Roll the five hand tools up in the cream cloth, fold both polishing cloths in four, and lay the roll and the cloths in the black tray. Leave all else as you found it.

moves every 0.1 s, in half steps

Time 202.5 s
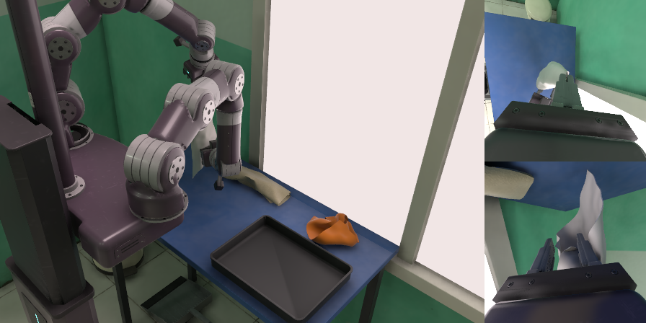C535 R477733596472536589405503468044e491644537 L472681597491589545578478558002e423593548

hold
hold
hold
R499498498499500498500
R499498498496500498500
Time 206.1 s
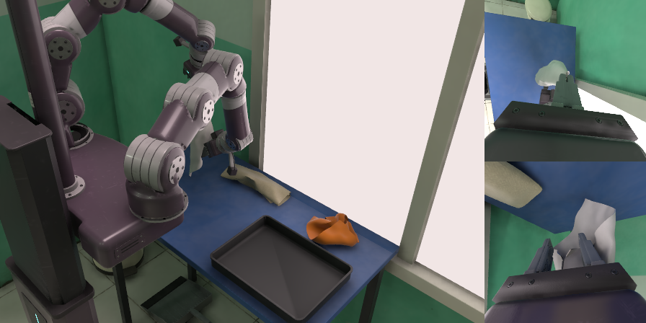C535 R477737599458563565418504444050e490637537 L472681597491589545578478558002e423593548

hold
hold
hold
hold
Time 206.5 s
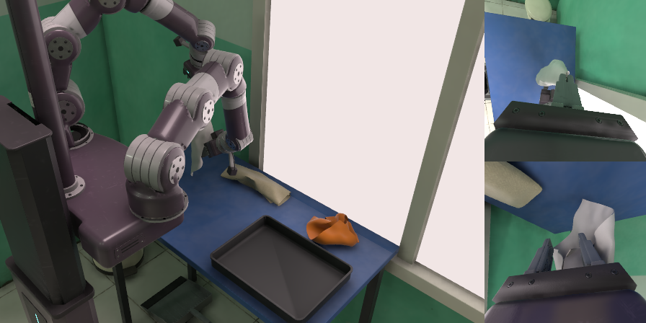C535 R477737599458563565418504444050e490637537 L472681597491589545578478558002e423593548

hold
R499498498500498500497
hold
R502500499496500498492
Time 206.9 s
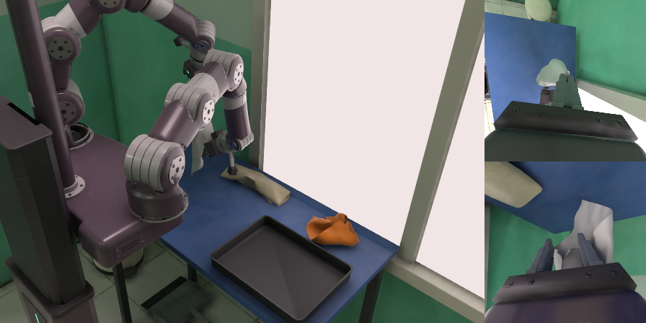C535 R477737599458564564418503443039e490637537 L472681597491589545578478558002e423593548

R502500499493502495500
R502500499492502493488
R503502498489500493500
R503502498488500491490
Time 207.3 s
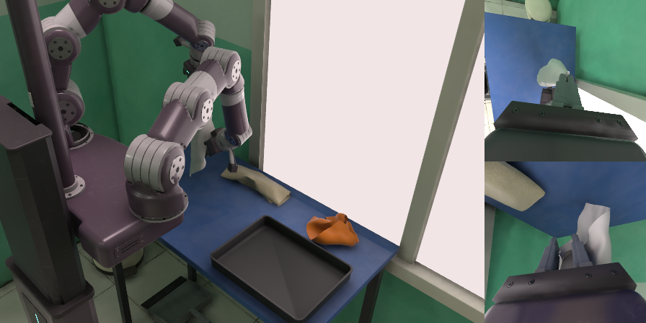C535 R478738599461570560418503443018e489636537 L472681597491589545578478558002e423593548

R504500499489500493490
R506500501491500495491
R506500501495500497491
R503498500499500498494
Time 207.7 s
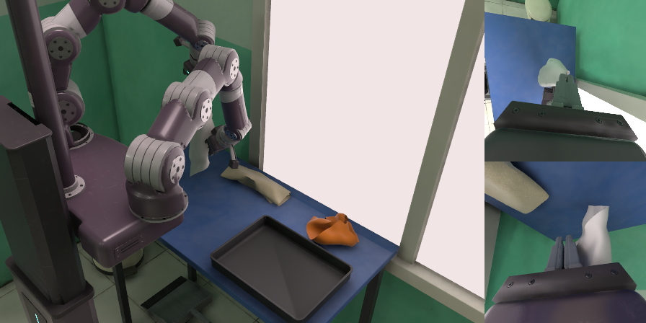C535 R479738600464574556418503443007e488634538 L472681598491589545578478558002e423593548

hold
hold
hold
hold
